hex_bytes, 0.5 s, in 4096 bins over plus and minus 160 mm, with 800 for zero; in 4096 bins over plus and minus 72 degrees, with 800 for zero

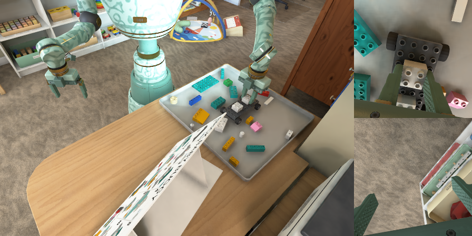R -451 620 694, 0 100 0, 100 0 -2, 110. L 304 602 660, 0 100 0, 64 0 -77, 30. Base. Camera 1440, 1 74 67, 100 -1 0

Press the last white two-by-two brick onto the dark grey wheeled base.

8008008008008008000008017F08828057FC801D2E800800800
